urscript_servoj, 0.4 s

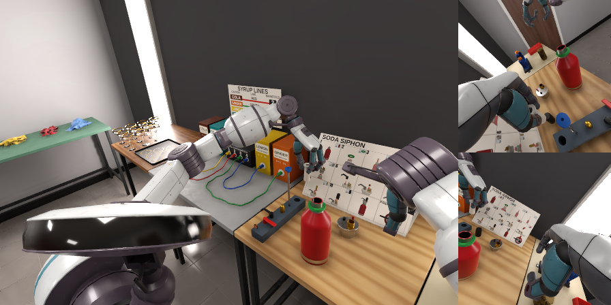R joints 144 63 -73 123 78 -87 60, 669 -226 1156, 13 7 -99, 99 1 13, 33, tips 24 22 137, 24 95 139, 9 54 93. L joints 132 34 -76 64 119 -87 -54, 868 148 1067, -1 -1 -100, -1 100 -1, 15, tips 21 -38 153, 30 -71 155, 6 -76 154. Torso joints 287. Base. Camera 117 -340 1577, 55 72 -43, 76 -65 -11
servoj([2.5066, 1.0941, -1.2827, 2.1422, 1.3542, -1.5182, 1.0471]) # right
rq_move(185) # right
set_thumb([0.024, 0.022, 0.137]) # right
set_index([0.024, 0.095, 0.139]) # right
set_middle([0.009, 0.054, 0.093]) # right
servoj([2.3119, 0.5896, -1.3270, 1.1215, 2.0753, -1.5268, -0.9480]) # left
rq_move(223) # left
set_thumb([0.021, -0.038, 0.153]) # left
set_index([0.030, -0.071, 0.155]) # left
set_middle([0.006, -0.076, 0.154]) # left
set_torso([0.287])
set_base([0.000, 0.000, 0.0000])

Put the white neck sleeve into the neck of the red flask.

servoj([2.5103, 1.0937, -1.2803, 2.1419, 1.3569, -1.5202, 1.0473]) # right
rq_move(184) # right
set_index([0.024, 0.094, 0.138]) # right
servoj([2.4015, 0.5307, -1.3160, 1.1766, 2.0959, -1.5300, -0.7970]) # left
rq_move(254) # left
set_thumb([0.022, -0.049, 0.150]) # left
set_index([0.030, -0.063, 0.152]) # left
set_middle([0.006, -0.073, 0.154]) # left
set_torso([0.285])
set_base([0.000, 0.000, 0.0002])
